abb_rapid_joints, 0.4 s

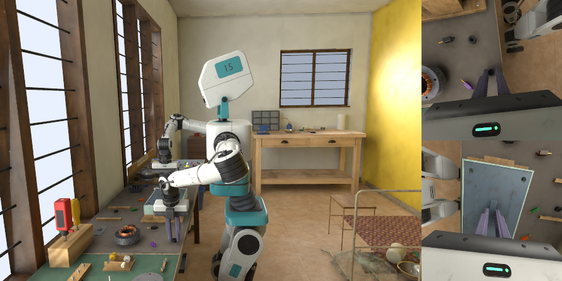R joints 103 11 -107 106 99 -72 0, 360 8 89, -1 1 -100, 100 3 -1, 17. L joints 74 96 -98 135 84 -64 -51, 263 326 20, 1 -21 -98, -100 -2 0, 20. Torso joints 368. Base. Camera 43 1364 576, 6 -99 -15, -100 -6 -2
T_ROB_R: MoveAbsJ [102.8,11.4,-106.9,106.3,98.9,-72.2,0.1], vmax, fine, tool0;
T_ROB_R: g_MoveTo 17.4;
T_ROB_L: MoveAbsJ [74.3,96.2,-98.3,134.9,83.6,-64.3,-51.4], vmax, fine, tool0;
T_ROB_L: g_MoveTo 20.5;
Set_torso [367.6];
Set_base [0.0,0.0,0.0];

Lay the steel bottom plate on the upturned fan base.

T_ROB_R: MoveAbsJ [102.8,10.7,-107.5,106.6,97.8,-72.1,1.3], vmax, fine, tool0;
T_ROB_R: g_MoveTo 0.0;
T_ROB_L: MoveAbsJ [74.3,96.2,-98.3,134.9,83.6,-64.3,-51.3], vmax, fine, tool0;
T_ROB_L: g_MoveTo 0.9;
Set_base [0.0,-0.1,0.0];
